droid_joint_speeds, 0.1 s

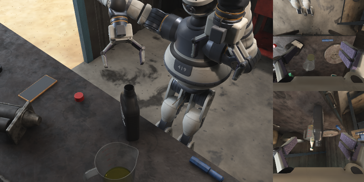R joints 143 55 77 123 -72 -50 23, 375 -73 211, 49 59 -64, -76 64 0, 120. L joints 169 -15 -36 57 25 -115 -21, 332 234 346, 0 0 -100, 0 100 0, 120. Torso joints 443. Camera 886 434 793, -53 -47 -70, -66 75 -1

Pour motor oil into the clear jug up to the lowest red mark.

done
